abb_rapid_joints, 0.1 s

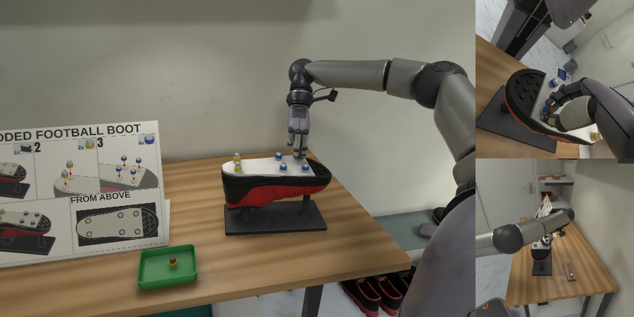R joints 124 53 50 72 -33 -99 -110, 464 -262 183, 0 0 -100, -55 83 0, 11, tips 13 28 104, 20 52 105, 5 53 105, -9 36 47. Torso joints 710. Base. Camera 101 304 510, 64 -61 -47, -70 -72 0
MoveAbsJ [123.8,52.6,50.3,72.2,-33.0,-99.2,-110.4], vmax, fine, tool0;
g_MoveTo 11.4;
Set_thumb [12.8,28.2,104.4];
Set_index [20.0,51.6,104.7];
Set_middle [4.6,52.8,105.1];
Set_ring [-8.5,36.3,46.8];
Set_torso [710.3];
Set_base [0.0,0.0,0.0];

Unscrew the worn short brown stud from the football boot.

MoveAbsJ [127.8,57.9,48.4,78.2,-33.0,-90.5,-97.1], vmax, fine, tool0;
g_MoveTo 15.6;
Set_thumb [12.8,25.7,104.4];
Set_index [20.0,54.6,104.7];
Set_middle [4.6,55.3,105.1];
Set_ring [-8.5,35.8,46.9];
Set_base [0.0,0.1,0.0];
